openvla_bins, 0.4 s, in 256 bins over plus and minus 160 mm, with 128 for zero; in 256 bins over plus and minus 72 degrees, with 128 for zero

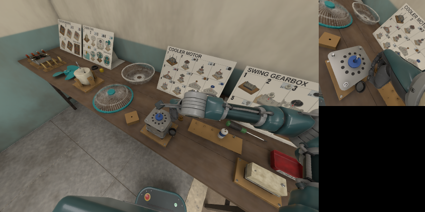R 59 51 547, -13 67 73, -6 -74 67, 3, tips 18 34 106, 18 59 108, 6 45 63, -10 43 56, -22 42 51. Base. Camera 563, 0 -65 -76

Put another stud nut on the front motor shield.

128 127 128 136 84 80 16 128 128 127 128 130 127 128 128 128 128 128 128 128 128 128 128 128 128
